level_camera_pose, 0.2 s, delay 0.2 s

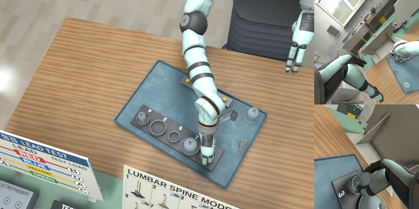R 58 1044 290, 0 100 0, -18 0 -98, 35, tips 13 14 105, 19 62 106, 5 62 106. L 261 688 442, 0 100 0, 27 0 96, 81, tips 13 10 103, 18 -89 104, 3 -90 105. Camera 1103, -10 90 42, 99 11 0
R515761322500600500482500402035t500500500i500500500m500500500 L565672361500600500527500596081t500500500i500500500m500500500

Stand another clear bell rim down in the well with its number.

R515763322500600500482500402019t500510499i499496499m500494499
